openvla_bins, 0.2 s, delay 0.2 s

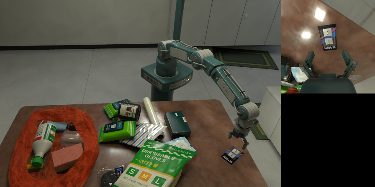R 459 239 1119, 0 80 60, 56 50 -67, 70. Base. Camera 943, 1 -80 -60

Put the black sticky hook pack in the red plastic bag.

129 137 135 128 127 128 255 128 128 128
